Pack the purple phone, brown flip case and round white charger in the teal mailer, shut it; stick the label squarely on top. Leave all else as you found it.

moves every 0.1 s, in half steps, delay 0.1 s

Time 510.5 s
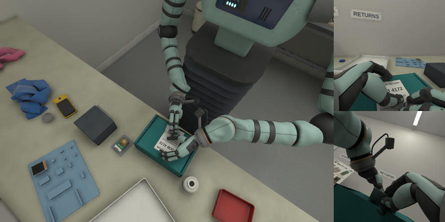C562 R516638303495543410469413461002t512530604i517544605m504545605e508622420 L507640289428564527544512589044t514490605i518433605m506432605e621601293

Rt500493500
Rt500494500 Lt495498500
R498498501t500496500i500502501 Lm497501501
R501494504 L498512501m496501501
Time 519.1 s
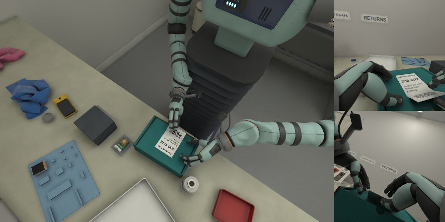C562 R516637305499553415462421451014t513527604i517554606m504553605e519623426 L525640286427564526544514589045t513490605i518433605m503431605e638597293

R492498488 Lm498505500
R493500490 Lt499499499
R494500494t500499500 Lm498506500
hold
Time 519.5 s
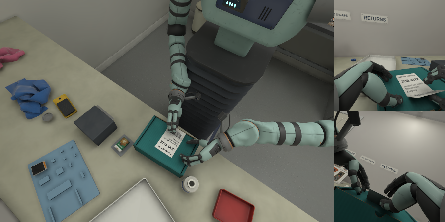C562 R515637303499553415462421451015t513525604i517554606m504553605e518623424 L525640286427564526544514589044t513489604i518433605m503432605e638597293

Lt499499500
hold
R501498502 Lt500499500
R502498503
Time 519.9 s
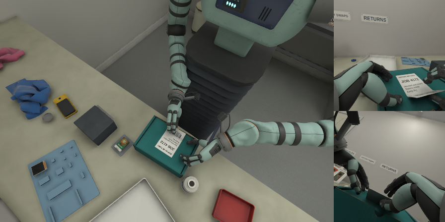C562 R515637303499553415462421451016t512525604i517554606m504553605e518623424 L525640286427564526544514589043t512488604i518433605m503432605e638597293

R501500504 Lm498506500
hold
Lt500501500
hold
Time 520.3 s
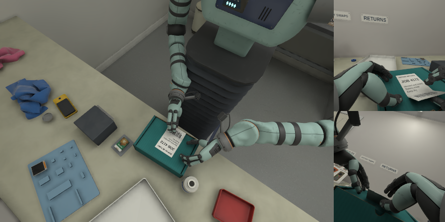C562 R515637304499553415462421451016t512525604i517554606m504553605e518623424 L525640286427564526544515589043t512488604i518433605m503432605e638597293

Rt500505500i500494500m500495500 Lm498506500
hold
Ri500493499m500495500
Rt500504500i500493499m500495500
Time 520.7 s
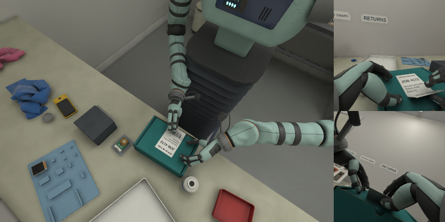C562 R515637304499553415462421451006t513529604i517548606m504549605e518623424 L525640286427564526544515589043t513488604i518433605m503432605e638597293

Rt500504500i500494500m500495500
Rt500504500m499495500
Rt500504500m499496500 Lm498507500
Rt500505500
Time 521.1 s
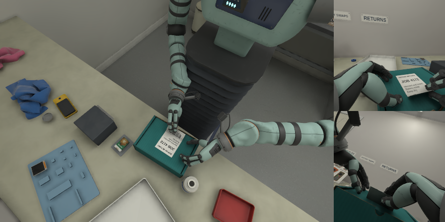C562 R515637304499553415462421451000t513532605i518544606m503543606e518623425 L525640286427564526544515589043t513488604i518433605m503432605e638597293

R500498500t500504498i500495498m500499499
Rt501510496i499491497m501497498
Rt502516493i499488495m501495497
Rt502516493
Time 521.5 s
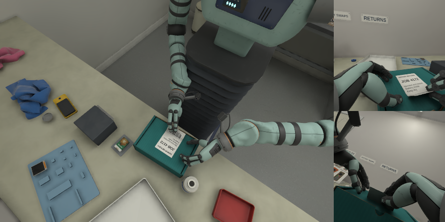C562 R515637304499553415462421451000t513533604i518542606m504542605e518623425 L525640286427564526544515589043t512489604i518433605m503433605e638597293

Rt502516494i499488495e487500499
Re472500497
Re466500496
R498490497i495491496
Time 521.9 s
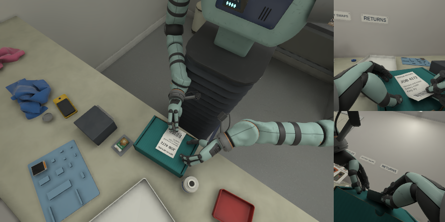C562 R515637304499553415462421451000t514533604i522539605m504542605e513623424 L525640286427564526544515589043t512489604i518433605m503433605e638597293

R494480494m500495497e491500497
R494476494t501511496i496495498m500496498e491498497 Lm498506499
R496474493e495500496
R496474493e497500495
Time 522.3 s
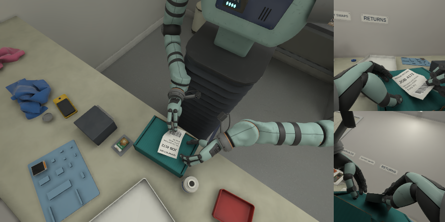C562 R514633302499553415462422451000t512534604i518540605m503542605e512623423 L525640286427564526544515589043t513489604i518433605m503433605e638597293

R496474493e494500494
R496474493e491500494 Lt500500501
R496474493e488500493
R496474493 Lm498506500
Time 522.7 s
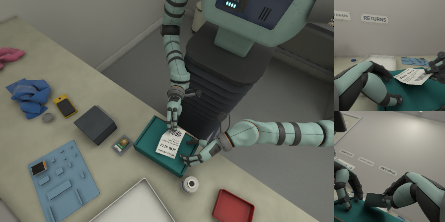C562 R513628301499553415462422451000t512534604i518540605m503542605e510623422 L525640286427564526544514589043t513489605i518433605m503433605e638597293

R496474493
R496474493
R496474493498500501500
R496474493494498506500
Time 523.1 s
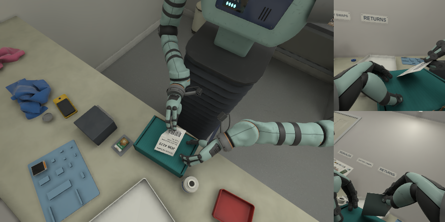C562 R512622299499553415462421451000t512534604i518540605m503542605e507622420 L525640286427564526544514589043t513488605i518433605m503433605e638597293

R496474493492496513500 Lm498505500
R496474493490494517500e501500497 Lt499501499
R495476496488494515500
R496486498
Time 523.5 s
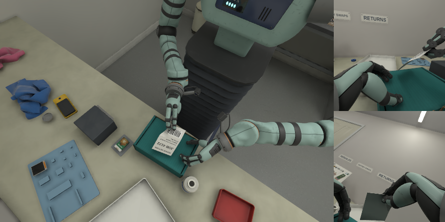C562 R511617298497546411473414456000t512534604i518540605m503542605e507622419 L525640286427564526544514589043t513489604i518433605m503433605e638597293

R499494498498500504500 Lm498505501
hold
R500498500500500500500t504511496
R498498501 Lt500499500
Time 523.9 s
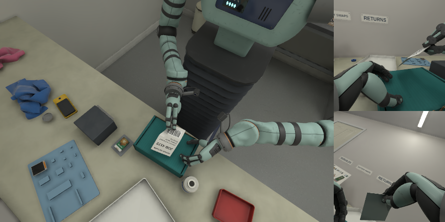C562 R511616297496546411475413457000t512534604i518540605m503542605e507622418 L525640286427564526544515589044t512489604i518433605m504433606e638597293

Lm498505500
R498498501499500498500
R498502501496506491500e506502498
R496508501493514483500e506502494
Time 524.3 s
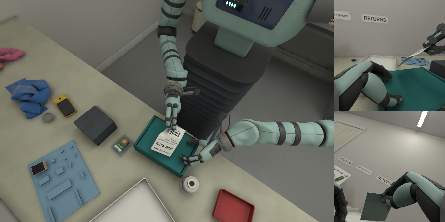C562 R511617297496545411471414458000t512534604i518540605m503542605e507623418 L525640286427564526544515589043t513489604i518433605m504433605e638597293

R494508499488516479500e498500489 Lm498504500
R494508499488516479500e495500486
R496508501488516479500e507502488
R496508501488518479500e521504488
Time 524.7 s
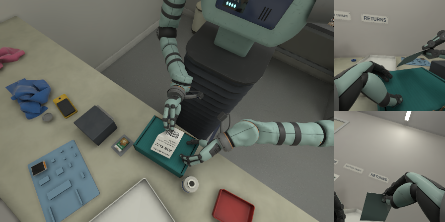C562 R510619297491538408453417470000t512534604i518540605m503542605e507623416 L525640286427564526544515589043t513488604i518433605m504433605e638597293

R494510499490518478500
R494508499491516480500 Lt500500501
R497504499494510487500
R498500501
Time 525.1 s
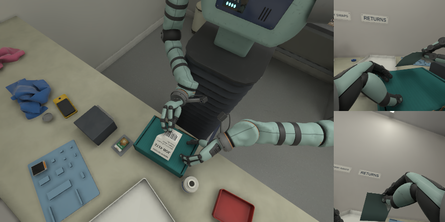C562 R509621297486533407439423482000t512534604i518540605m503542605e512623414 L525640286427564526544514589042t513488605i518433605m504433605e638597293

R498498501 Lt500501500
hold
hold
R497508499500498500500 L498496504
R496520498 L497482502t499501500m497504500
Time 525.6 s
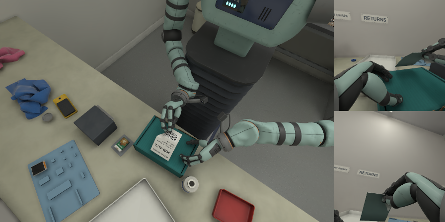C562 R509622297486533407439423482000t512534604i518540605m503542605e512623413 L525639286428564526544514589043t513489605i518433605m503433606e638597293

R494524499500498500500 L487478485
R496522501 L478484464t499500500m501498500
R498514501500498500500 L474488457t500499500m502496500
R499506503 L473488456e468476474
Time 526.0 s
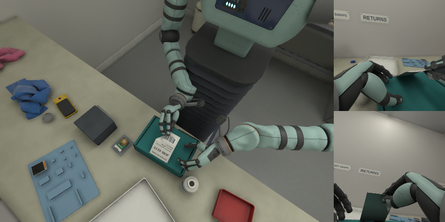C562 R508627296487533406439423481000t512534604i518540605m503542605e510623412 L521636279428564527544513589043t512489605i518433605m502434605e634593288

R505508511 L473488456m501498500e466476475
R510514518 L472488459e467480479
R508518519 L473490475e469490487
R508520516 L472494495e471498493
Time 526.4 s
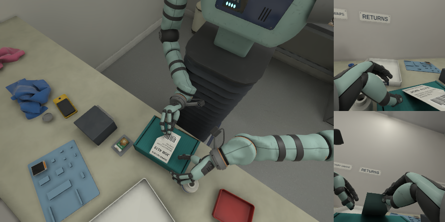C562 R510630299488533406440423481000t512534604i518540605m503542605e510623414 L515635270428564527544512589043t512488605i518433605m503433605e627589284

R506520513 L464498515
R503518508 L455502526
R499512503 L452506530
L457508529
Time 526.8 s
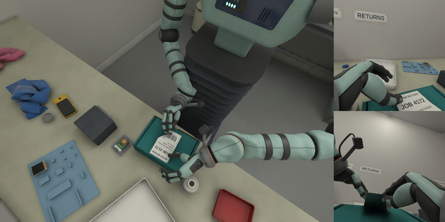C562 R510634300488533406440423481000t512534604i518540605m503542605e509623414 L506636275428564527544512589043t512488605i518433605m503433605e619592285

L472514519
L490518509
L499516506
Rt504509497i499496499 L501514502
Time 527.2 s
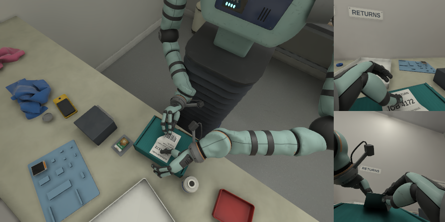C562 R510634300488533406439423481000t512534604i518540605m503542605e509623414 L502639277428564527544512589042t514488605i518433605m503433605e615596288

R501494502t501504499i500498499m500498499 L501510502t499501500
R498494501t500499500i500501500m500501500 L501506502t496501500
R496494501t500499500 Lt494501500
R496492501t500499500i500503501m500502500 Lt492502500
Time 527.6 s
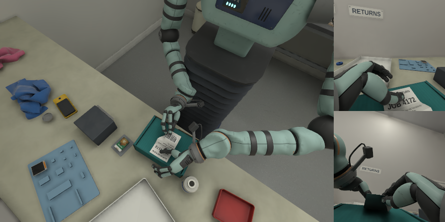C562 R510634300488533406440423481000t512532605i518540605m503543605e509623414 L502640277428564527544512589042t518487605i518433605m503433605e615596288

R496492501t500498500i500504501m500503500 Lt491502500
R494492502t501496500i500509501m500506500 Lt490502499
R494492502t501489499i500516501m500511500 Lt489502499
R496494501t501488499i500512500m500510500 Lt488503499
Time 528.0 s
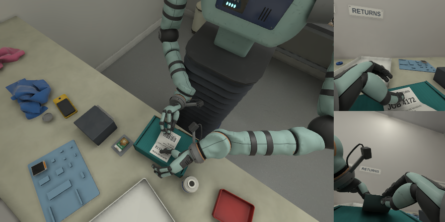C562 R509633300488533406439423481009t513526605i517546607m503549605e509623414 L502640277428564528544512589042t518488604i518433605m503433605e615596288

R498494501t500489499i500511499m500507500 Lt487503499
Rt501492499i500506499 Lt487503499
Rt502495499i500503500 Lt486503499
hold
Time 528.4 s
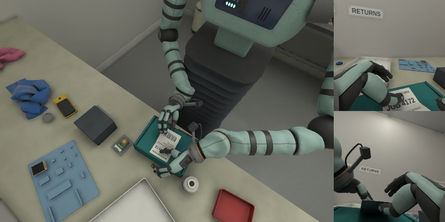C562 R508632300488533406440423481028t511516603i517557605m503556605e509623414 L502640277428564528544512589042t516488604i518433605m503433605e614596288

Rt503499500 Lt485503499
Rt503500501
Rt503501501 Lt484503499
Rt503502501 Lt484503499
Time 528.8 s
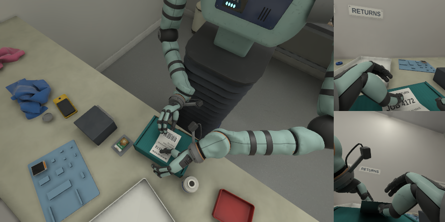C562 R508632300488533406440423481028t512516604i517556606m503556605e509623415 L501640277428563528544512589042t515488604i518433605m503433605e614596288

Rt503502501 Lt483503499
Rt503502501
Rt501502501 Lt483503499
R500498500t499502500 Lt482504498
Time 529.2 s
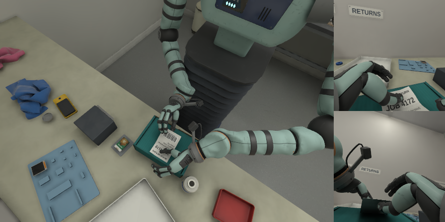C562 R509632300488533406440423481025t514518605i517556606m503556605e509623415 L502640277428563528544512589042t515488605i518433605m503433605e614596288

Rt498503500
Rt499503500
L502512499t482504497
R500500500 L502514499t481504497
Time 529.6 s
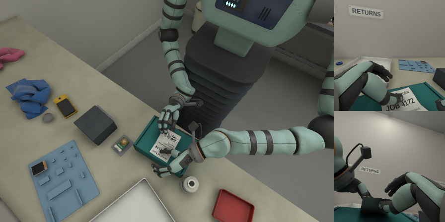C562 R509632300488533406440423481022t513521605i517556606m503556605e509623414 L501640277428563528544512589042t515488605i518433605m503433605e614596288

R502504503 Lt481504497
R503508505 Lt480504497
R504510507 Lt480505497
R506510508 Lt479505497
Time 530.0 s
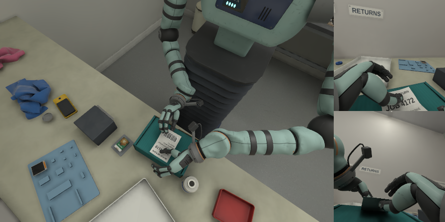C562 R510634301488533406440423481022t513522605i517556606m503556605e509623415 L501640277428563528544511589042t515488604i518433605m503433605e614596288

R507504510
R509498513
R511496517 Lt478505497
R511494519
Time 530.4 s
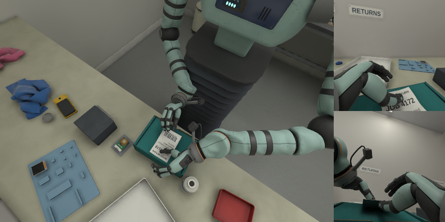C562 R512634304488533406439423481022t513522605i517556606m503556605e510623418 L501640277428563528544511589042t515488604i518433605m503433605e614596288

R512492521 Lt477505497
R510494518
R506496508 L503514501
R501498502 Lt478506496
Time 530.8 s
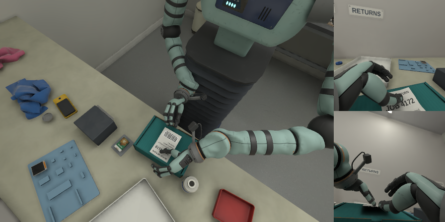C562 R514633308488533406440423481022t513522605i517556606m503556605e511623421 L501639277428563528544511589042t514488605i518433605m503433605e614596288

hold
Lt479507496
Lt479507497
Lt479507497
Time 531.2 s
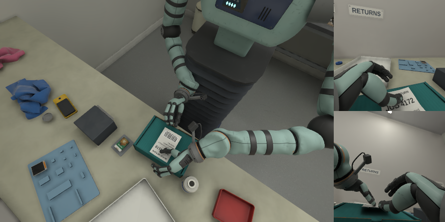C562 R514633308488533406440423481022t513522605i517556606m503556605e512623422 L501640277428563528544511589042t514488604i518433605m503433605e614596288

R501500497 Lt479508497
hold
Lt480508497
hold
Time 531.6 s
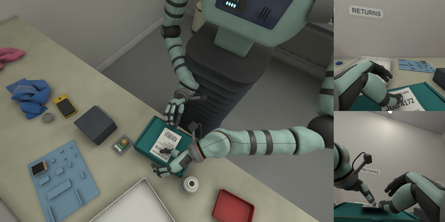C562 R514634308488533406440423481022t513522605i517556606m503556605e512623421 L501640277428563528544511589042t514488604i518433605m503433605e614596288

hold
R488482522t500499500i500501500m500501500 L503496501e502496496
R475466548503496501500t500494500i500506500m500507500 L504482502e505488489
R457460561508486504500t500488500i500512500m500512500 L510476518
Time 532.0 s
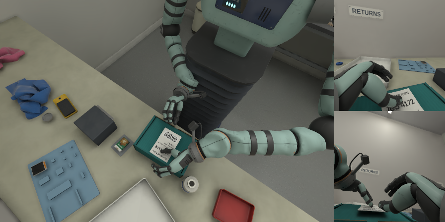C562 R511630313489534407440423479025t513520605i517558606m503558605e510622428 L502638277428564528544511589046t506492604i518433605m503433605e615594287

R441460566511478509500t500484500i500516500m500516500e408458582 L517478537t490504498
R433462569512472511500t500482500i500518500m500517500 L520486544t498501500
R432462568515470512500t500486499m500513500 L519500543t512496503
R434464564515470512500 L511522527t515494503
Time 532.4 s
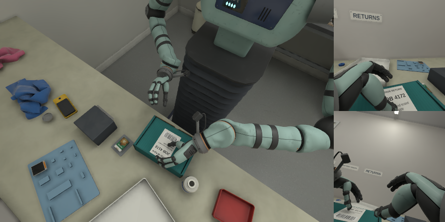C562 R498623327505544410452422460064t513502605i517578606m503578605e487609445 L505636285428564527544512589049t499494603i518433605m503433605e619597289

R440468558515472512500 L505536511t513494502
R453474544511478509500t500499500 L502524503
R469482528507484507500 L503510501t501499500i500501500m500501500
R483490514 L500494500t500492499i500506499m499504500
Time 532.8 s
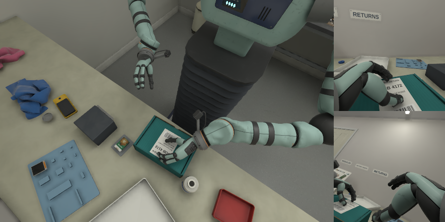C562 R488618338517552416466424445069t513498604i517580606m503580605e469589453 L506640287428564527544513589044t514489605i518433605m505431605e620600292

L502478503t500486498i500510499m499507499e502486484
L510476515t499501500i500498500m499500500e510488491
L518488527e515502504
L515512522
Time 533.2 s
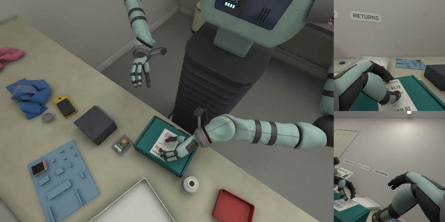C562 R486617338517553417466424445069t513498604i517580606m503580605e468588453 L507637290428564527544513589038t513485604i518435605m504434605e622598291

L507532510
L503522501
L503510501
L500492500
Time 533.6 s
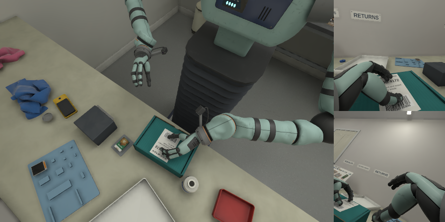C562 R487617339517552417466423445069t513498604i517580606m503580605e468588453 L508640291428564526544514589042t514487605i518433605m505432604e622601293

L502476503t498502500m498501501
L510474515
L518488527e514500503
L515512522
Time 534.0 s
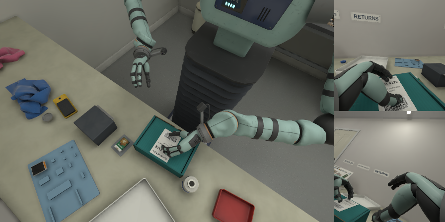C562 R486618338517553417466424445069t513498604i517580606m503580605e468588453 L510637294428564527544513589043t513489605i518433605m503433605e624600293

L507530510
L501524502
L502508499
L502490499
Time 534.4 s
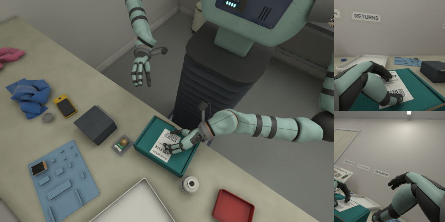C562 R487617339517552417466423445069t513498604i517580606m503580605e468588453 L511640295427564526544513589043t514488605i518433605m505432605e625602295

L507470496
L521458488
L538462484e535468476
L530476491
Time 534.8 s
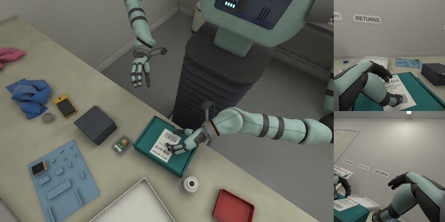C562 R486618338517553417466424445069t513498604i517580606m503580605e468588453 L515633293428564527544513589043t513489605i518433605m503433605e629597291

hold
hold
L500498500
R500498500
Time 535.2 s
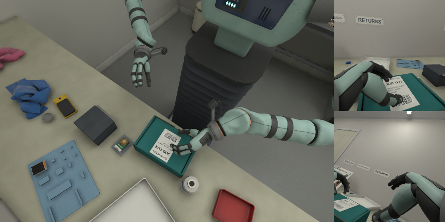C562 R487617338517553417466424445069t513498604i517580606m503580605e468588453 L516633292428564527544513589043t513489605i518433605m503433605e631596290

hold
R504496502
L506496501
hold
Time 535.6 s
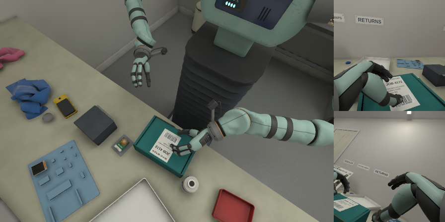C562 R487617338517553417466424445069t513498604i517580606m503580605e468588453 L517632292428564527544513589043t513489605i518433605m503433605e631596290

hold
hold
L525486495503502501500t500506500i500494500m500495500
L553474486504504499500t500511500i500489500m500489500
R504496502 L574466481506504498500t500515500i500485500m500485500
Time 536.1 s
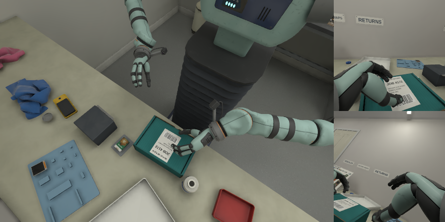C562 R486618338517552417466424445069t513498604i517580606m503580605e468588453 L520631291428564528545511589049t513491605i518430605m503430605e637593289

L585460479509504499500e576428480
L588458477509506499500e578416483
L590458476509506499500e578412493
L586458478509504499500
